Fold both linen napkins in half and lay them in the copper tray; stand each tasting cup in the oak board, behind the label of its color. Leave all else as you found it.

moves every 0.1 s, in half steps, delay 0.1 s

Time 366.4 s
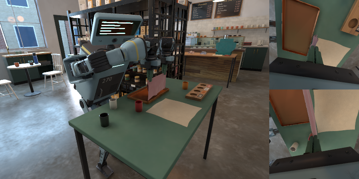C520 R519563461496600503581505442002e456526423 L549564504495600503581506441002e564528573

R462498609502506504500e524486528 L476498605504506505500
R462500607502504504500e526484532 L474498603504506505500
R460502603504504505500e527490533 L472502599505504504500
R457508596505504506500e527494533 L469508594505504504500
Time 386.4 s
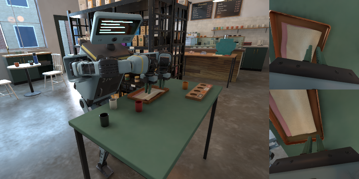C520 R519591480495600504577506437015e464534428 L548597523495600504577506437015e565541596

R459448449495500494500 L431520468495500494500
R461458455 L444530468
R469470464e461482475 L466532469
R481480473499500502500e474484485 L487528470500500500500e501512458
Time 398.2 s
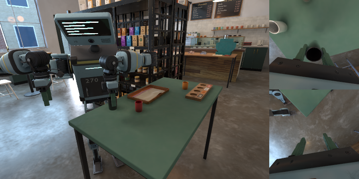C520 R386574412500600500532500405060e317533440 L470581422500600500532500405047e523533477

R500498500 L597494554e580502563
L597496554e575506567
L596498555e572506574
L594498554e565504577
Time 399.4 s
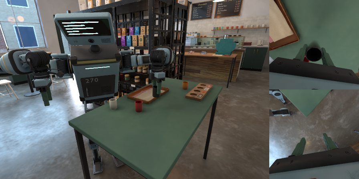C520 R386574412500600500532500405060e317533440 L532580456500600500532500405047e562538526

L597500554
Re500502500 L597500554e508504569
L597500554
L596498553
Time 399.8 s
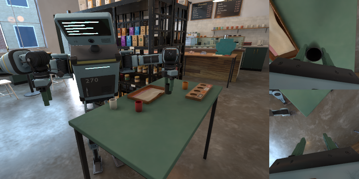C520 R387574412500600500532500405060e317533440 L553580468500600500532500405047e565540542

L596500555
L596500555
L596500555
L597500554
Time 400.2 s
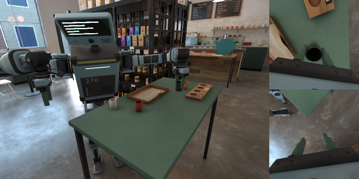C520 R387574412500600500532500405060e317533440 L574580479500600500532500405047e566542553

L596500553501500498500
L593502553
L587506551
L573518543
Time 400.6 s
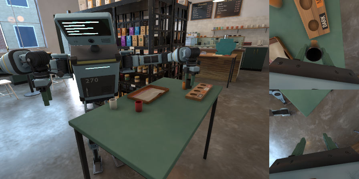C520 R387574412500600500532500405060e317533440 L595580490500600500532500405047e565543559

L555530530
L534540518
L516544509
L506536505
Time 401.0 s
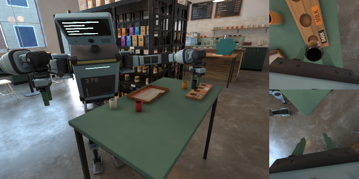C520 R387574412500600500532500405060e317533440 L607586497500600500532500405047e565544560

L503524500500500500500
L500512497
hold
hold
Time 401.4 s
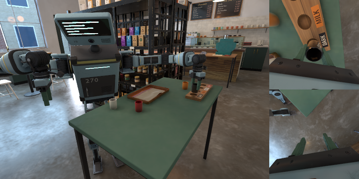C520 R387574412500600500532500405060e317533440 L608592498500600500533500405047e565545560

hold
L499502502
L496506502
L495514504
L496518502
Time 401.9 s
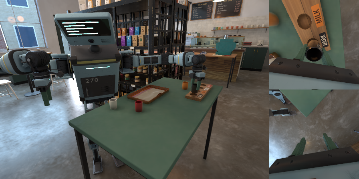C520 R387574412500600500532500405060e317533440 L608592498500600500532500405047e565545561

L498522503
L498526503
L499524502
L500520500
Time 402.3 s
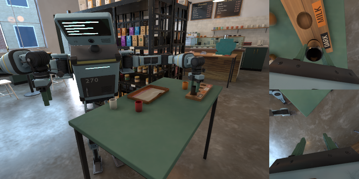C520 R387574412500600500532500405060e317533440 L607597498500600500532500405047e565546562

L500514500
L500510500
hold
hold
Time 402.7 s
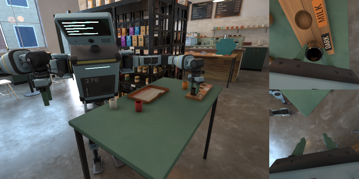C520 R386574412500600500532500405060e317533440 L607600498500600500533500405047e565546562

hold
L500506500502500501519
hold
L500504500
hold
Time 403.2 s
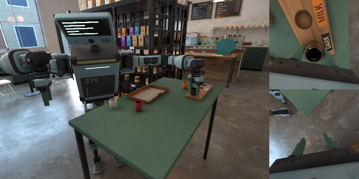C520 R386574412500600500532500405060e317533440 L607601498500600500533500405065e565547562

hold
hold
hold
L500488500
L500474500
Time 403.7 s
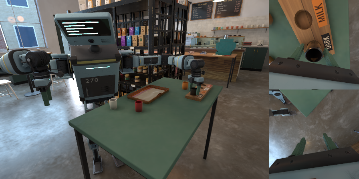C520 R387574412500600500532500405060e317533440 L607601498500600501533501405066e565547562

L496458499
L490446497
L476442492
L457448487
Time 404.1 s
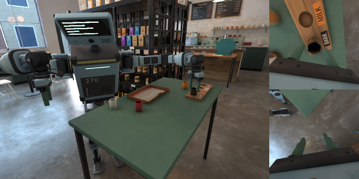C520 R387574412500600500532500405060e317533440 L605591498500600500533500405066e565546562

L433464482
L414480477499500502500
L402490473
L398494473
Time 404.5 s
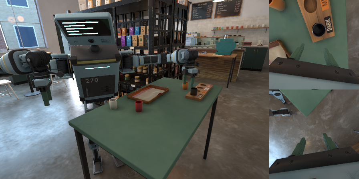C520 R386574412500600500532500405060e317533440 L590584494501600500532500405066e564545564

L395496473
L395498473500500500503
L393498472
L393498472500500503504
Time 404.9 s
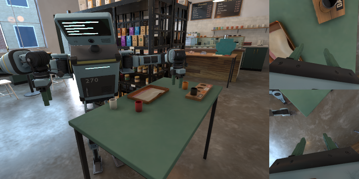C520 R387574412500600500532500405060e317533440 L568583489501600500533499405069e564545564

Re502500501 L395496470e505492464
L395496470e507490455
L393496472e507490448
L395498473500500500503e504492438
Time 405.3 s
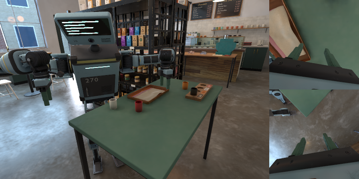C520 R387574412500600500532500405060e317533440 L545582483501600500533500405073e565543556

L395494473e500490430
L393496472e498492423
L393496472e493488414
L395496473e486486409
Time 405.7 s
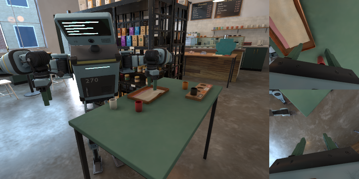C520 R387574412500600500532500405060e317534439 L523581478501600500533500405076e565542541

L396496471e478484403
L395496473e472482401
L395496473
L395496473
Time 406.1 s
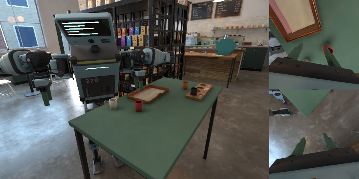C520 R387574412500600500532500405060e317534439 L500581472501600500533500405076e561538521

L395496473
L395498473
L397498474e434484412
L404500475e430480424
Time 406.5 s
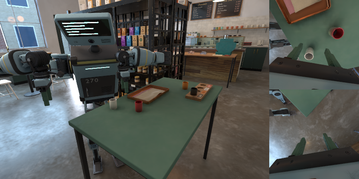C520 R387574412500600500532500405060e317534439 L478580466501600500533500405076e549535499

L419508478
L435518483
L458526489
L479530494
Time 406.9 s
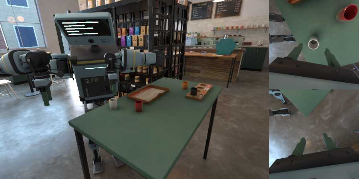C520 R386574412500600500532500405060e317534439 L461582462501600501533500405076e535533485

L491526498
L497518500
hold
hold
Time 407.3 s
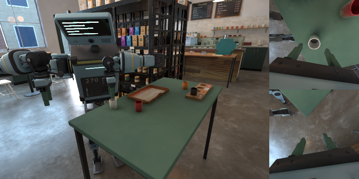C520 R387574412500600500532500405060e317534439 L459587462500600500533500405076e533536483

hold
L502506501
L503514502500500500497
L503522502
L503530502500500500497
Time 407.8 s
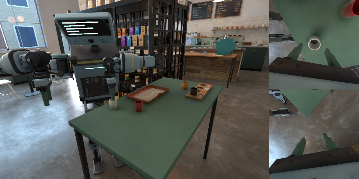C520 R386574412500600500532500405060e317534439 L460588462500600500533500405073e533537483

L503538502
L503544502500500500496
L502542501
L502536501
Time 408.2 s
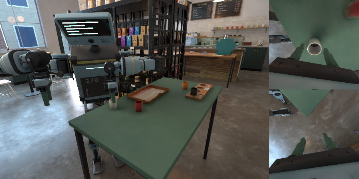C520 R386574412500600500532500405060e317534439 L460596463500600501533500405066e534542483

L500526500e500508500
L500516500
L500508500
L500504500500500500497
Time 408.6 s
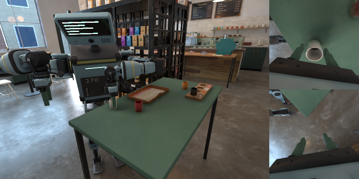C520 R386574412500600500532500405060e317534439 L460602463500600500533500405066e534544483

L500500500500500500497
hold
hold
hold
L500500500500500500460
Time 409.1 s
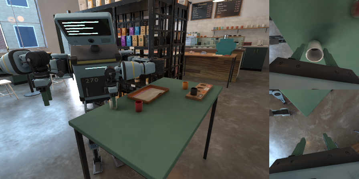C520 R386574412500600500532500405060e317534439 L460602463500600501533501405063e534545483

L500500500500500500460
L500500500500500500460
L500500500500500500490
L500500500500500500490
L500500500500500500490
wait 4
L500492500
L500482500
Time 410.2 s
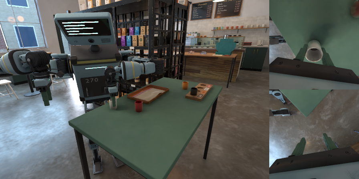C520 R386574412500600500532500405060e317534439 L460602463500600501533501405046e534545483

L500466500
L500452500
L500440500
L498436499
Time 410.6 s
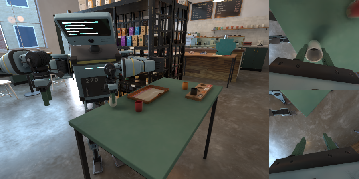C520 R386574412500600500532500405060e317534439 L460596463500600500533500405046e534541483

L498438499
L500446500e498464503
L500462500
L500476500
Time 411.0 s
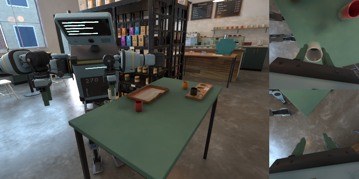C520 R386574412500600500532500405060e317534439 L460583463500600500532500405046e534534484

L500488500
hold
hold
hold
B499502500
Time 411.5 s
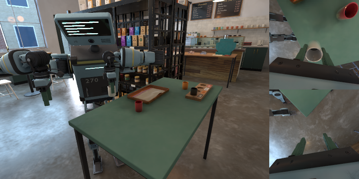C520 R386574412500600500532500405060e317534439 L460580463500600500532500405046e533532484

B495507500
B490515500
B485522500
B481528499
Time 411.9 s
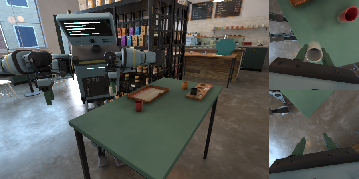C520 R389574416500600500532500405060e319534442 L463580466501600501532501405046e535532487

B478531499
B477532500
B478531500
B481528499
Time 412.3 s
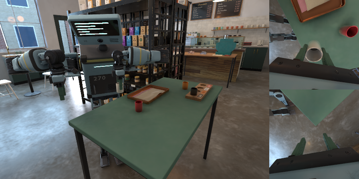C520 R399574430500600500532500405060e328534455 L473580480500600500532500405046e545532499

B485523499
B489516500
L497500498500500500500 B494508500
L497500498
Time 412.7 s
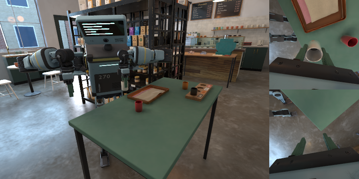C520 R406574439500600500532500405060e335534465 L480580489500600500532500405046e552532509

hold
hold
hold
hold
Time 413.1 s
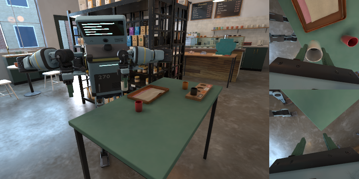C520 R405574438500600500532500405060e336534465 L479580488500600500532500405046e552532509

hold
hold
L513500502
L528500509
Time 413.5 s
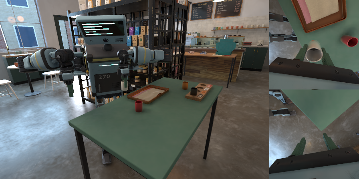C520 R405574438500600500532500405060e336534466 L479580488500600500532500405046e552532509

L549498515
L571498519
L590500523
L602500527
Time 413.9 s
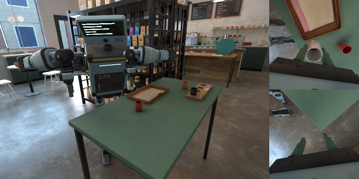C520 R405574438500600500532500405060e336534466 L492580492500600500532500405046e561534517

L607500531e569510598
L607500531e561510604
L605498530e553512606
L607498531e543514605
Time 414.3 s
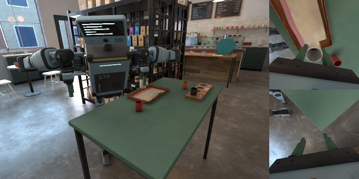C520 R405574438500600500532500405060e336534466 L515580498500600500532500405046e576537537

L606500533
L606500533
L607500534
L606500535
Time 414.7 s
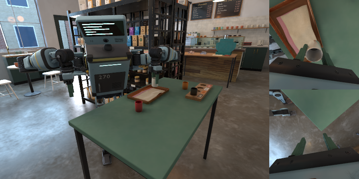C520 R405574438500600500532500405060e336534466 L537580504500600500532500405046e584540560

L606500535500500500500
L607500534
L606500533
L606500533
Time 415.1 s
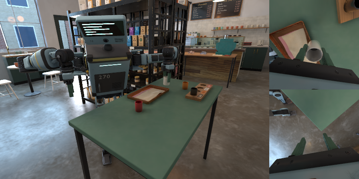C520 R405574438500600500532500405060e336534466 L560580512500600500532500405046e585543580

L607500531
L607500531
L606500533501500498500
L606500533
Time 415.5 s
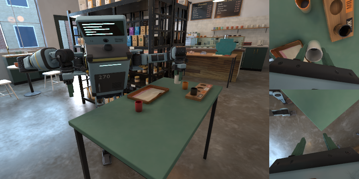C520 R405574438500600500532500405060e336534466 L583580518500600500532500405046e583545591

L605500530
L605500530
L607500531
L607500531
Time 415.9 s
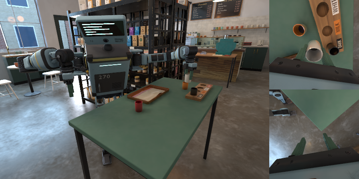C520 R405574438500600500532500405060e336534466 L606580525500600500532500405046e582545595

L604502529
L595506527
L579518522
L561530516
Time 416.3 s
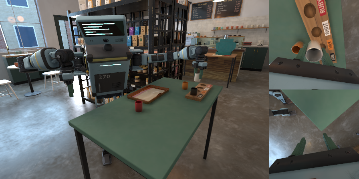C520 R405574438500600500532500405060e336534466 L628581532500600500532500405046e583545592

L538540506
L519544502
L506536499
L502526501
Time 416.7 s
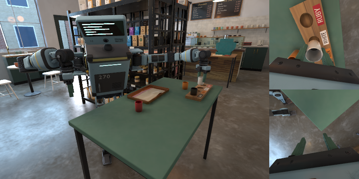C520 R405574438500600500532500405060e336534466 L635589533500600500532500405046e584546589

L500512500
hold
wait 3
L500500497
L498502496
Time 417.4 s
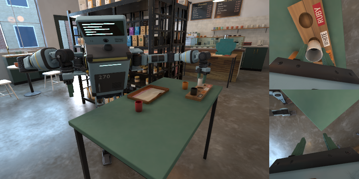C520 R405574438500600500532500405060e336534466 L635592533500600500532500405046e584546590

hold
hold
hold
L502502501
L503506502
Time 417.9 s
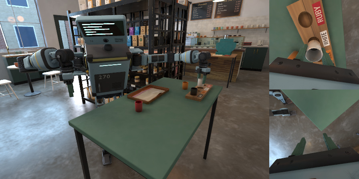C520 R405574438500600500532500405060e336534466 L635592533500600500532500405046e584546589

L503512502
L502518501
L502522501
L500526503
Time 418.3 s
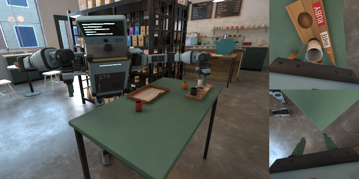C520 R405574438500600500532500405060e336534466 L635594533500600500532500405046e584547589

L500524503
L502520501
L500514500
L498510499
